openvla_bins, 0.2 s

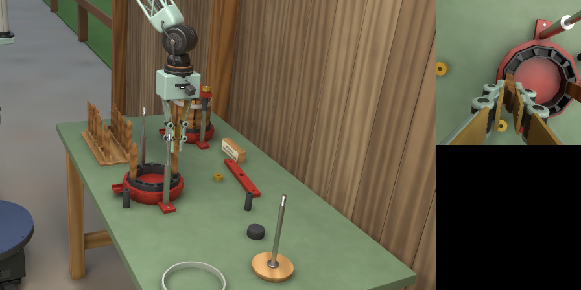R -139 -2 1645, -8 93 37, -89 10 -44, 13. Base. Camera 832, 9 -91 -40

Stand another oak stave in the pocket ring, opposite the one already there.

128 130 128 131 128 129 0 128 128 128
